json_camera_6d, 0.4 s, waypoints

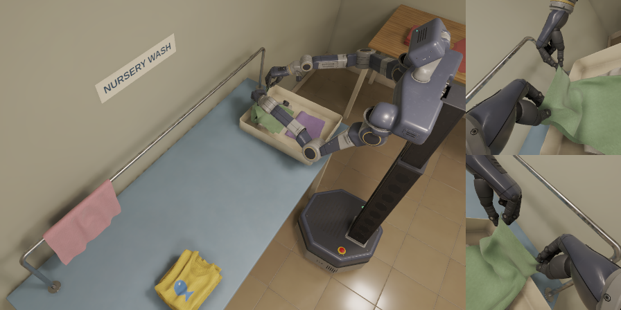R 207 -396 1902, -37 54 75, -93 -28 -25, 0, tips 16 39 125, 25 50 126, 6 51 126, -10 43 56, -22 42 51. L 139 -286 1830, -19 29 94, 10 96 -27, 0, tips 17 -38 125, 25 -53 126, 7 -50 126, -10 -43 56, -22 -42 51. Base. Camera 2218, 3 -61 -79
{"right": {"position": [0.207, -0.396, 1.902], "rotation": [-0.074, 0.790, -0.609, -0.926, -0.281, -0.252], "gripper": 0.000, "thumb": [0.016, 0.039, 0.125], "index": [0.025, 0.050, 0.126], "middle": [0.006, 0.051, 0.126], "ring": [-0.010, 0.043, 0.056], "little": [-0.022, 0.042, 0.051]}, "left": {"position": [0.139, -0.286, 1.830], "rotation": [0.977, -0.040, 0.211, 0.098, 0.957, -0.274], "gripper": 0.000, "thumb": [0.017, -0.038, 0.125], "index": [0.025, -0.053, 0.126], "middle": [0.007, -0.050, 0.126], "ring": [-0.010, -0.043, 0.056], "little": [-0.022, -0.042, 0.051]}, "base": [0.000, 0.000, 0.000]}

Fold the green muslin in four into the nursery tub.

{"right": {"position": [0.244, -0.363, 1.906], "rotation": [-0.009, 0.792, -0.610, -0.906, -0.265, -0.331], "gripper": 0.000, "thumb": [0.016, 0.058, 0.118], "index": [0.022, 0.042, 0.122], "middle": [0.006, 0.042, 0.121], "ring": [-0.011, 0.043, 0.056], "little": [-0.021, 0.041, 0.052]}, "left": {"position": [0.165, -0.256, 1.835], "rotation": [0.978, -0.023, 0.210, 0.071, 0.972, -0.225], "gripper": 0.000, "thumb": [0.017, -0.055, 0.118], "index": [0.021, -0.040, 0.121], "middle": [0.006, -0.041, 0.122], "ring": [-0.010, -0.043, 0.056], "little": [-0.021, -0.042, 0.051]}, "base": [0.000, 0.000, 0.000]}
